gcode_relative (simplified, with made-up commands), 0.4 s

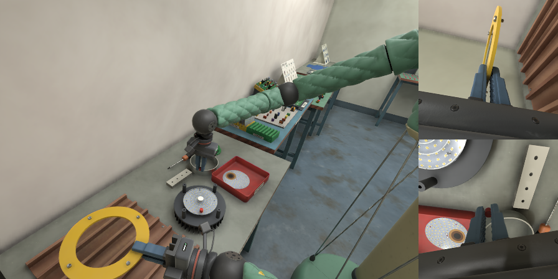R 844 -132 91, 0 0 -100, 95 -30 0, 11. L 963 272 175, 98 -19 -1, -1 0 -100, 7. Base. Camera 841 551 658, -2 -85 -53, -100 -3 9

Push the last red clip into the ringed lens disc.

T1 G91 G1 X-4.3 Y79.5 Z5.5 A-0.1 B0.1 C0.0 S0.0
T2 G91 G1 X0.5 Y1.1 Z-0.8 A0.0 B0.0 C0.0 S0.0
